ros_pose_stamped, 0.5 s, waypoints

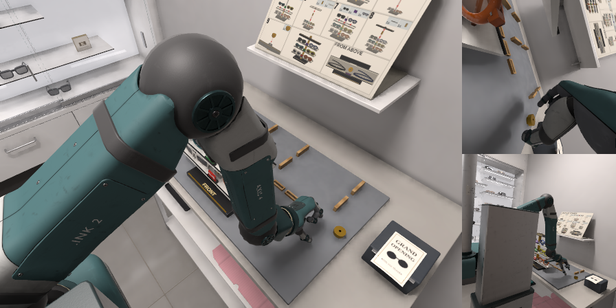R -54 -542 71, -41 -34 -85, 26 -93 24, 37, tips 15 11 125, 15 83 125, 6 44 74. Base. Camera -196 -159 712, 54 -44 -71, -66 -75 -3
pose: {position: {x: -0.0542, y: -0.5415, z: 0.0706}, orientation: {x: 0.956, y: 0.102, z: -0.229, w: 0.153}}
gripper: {position: 0.0369}
thumb: {thumb_x: 0.0153, thumb_y: 0.0113, thumb_z: 0.1245}
index: {index_x: 0.0150, index_y: 0.0831, index_z: 0.1255}
middle: {middle_x: 0.0063, middle_y: 0.0435, middle_z: 0.0743}
base: {forward: 0.0000, left: 0.0000, turn_left: 0.000}

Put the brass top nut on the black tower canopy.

pose: {position: {x: -0.0980, y: -0.6029, z: 0.0702}, orientation: {x: 0.935, y: 0.194, z: -0.290, w: 0.062}}
gripper: {position: 0.0228}
thumb: {thumb_x: 0.0152, thumb_y: 0.0168, thumb_z: 0.1245}
index: {index_x: 0.0151, index_y: 0.0769, index_z: 0.1255}
middle: {middle_x: 0.0068, middle_y: 0.0434, middle_z: 0.0742}
base: {forward: -0.0002, left: 0.0000, turn_left: 0.000}
